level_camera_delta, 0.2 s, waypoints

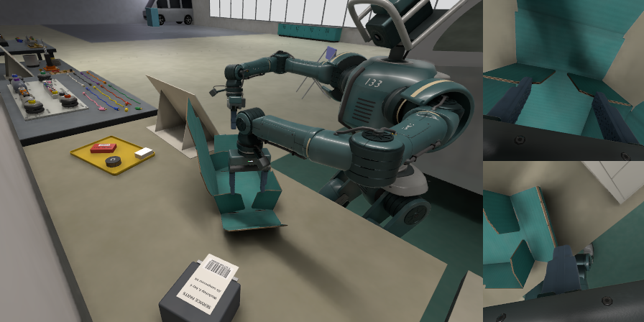R -20 422 996, 1 97 -25, -13 25 96, 0. L 32 455 613, 0 100 -1, -99 0 -15, 77. Base. Camera 554, 2 51 86, 100 -3 0

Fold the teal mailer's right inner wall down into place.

R497505516485500495501 L500503500500500499499
